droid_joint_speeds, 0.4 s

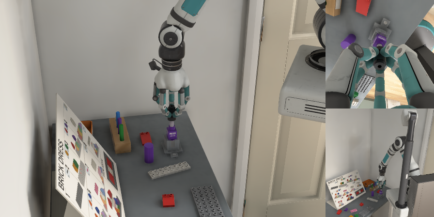R joints -16 29 119 0 32 -168, 494 130 899, 0 0 -100, -100 -7 0, 16, tips 0 -16 146, 15 -5 146, 9 13 146, -9 13 147, -15 -5 146. Torso joints 720. Base. Camera 12 1373 1669, 33 -80 -50, -93 -38 0

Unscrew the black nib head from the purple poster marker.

[0.22, 0.00, 0.07, -0.01, -0.07, 0.04, 0.99, 0.000, 0.000, 0.000, 0.000, 0.000, 0.000, 0.000, 0.000, 0.000, 0.000, 0.000, 0.000, 0.000, 0.000, 0.000, 0.000, 0.000, 0.000, 0.000]
